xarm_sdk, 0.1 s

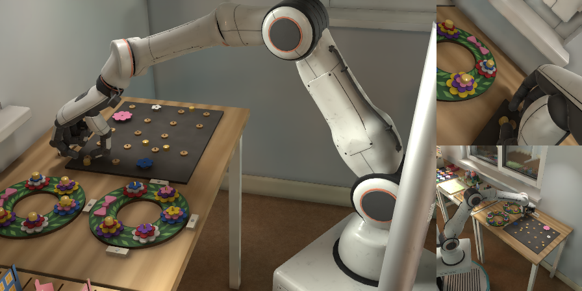R 707 306 23, 0 0 -100, 70 72 0, 13, tips 24 42 155, 24 92 157, 9 62 105, -14 57 93, -31 56 84. Base. Camera -297 754 683, 64 -57 -52, -67 -74 -2
arm.set_servo_cartesian([707.4, 305.6, 22.9, 179.9, 0.1, 135.7])
arm.set_gripper_position(83)
arm.move_thumb(24.0, 42.0, 154.7)
arm.move_index(24.4, 91.6, 156.7)
arm.move_middle(9.0, 61.5, 105.2)
arm.move_ring(-14.3, 56.9, 93.4)
arm.move_little(-30.8, 55.9, 84.3)
base.move(0.0, 0.0, 0.0)

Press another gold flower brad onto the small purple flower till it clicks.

arm.set_servo_cartesian([707.3, 306.2, 15.3, 179.9, 0.1, 135.7])
arm.set_gripper_position(58)
arm.move_thumb(23.9, 44.6, 154.7)
arm.move_index(25.4, 86.7, 156.6)
arm.move_middle(8.9, 61.9, 104.7)
arm.move_ring(-14.4, 57.6, 93.0)
arm.move_little(-30.5, 56.0, 84.3)
base.move(0.1, 0.2, 0.0)
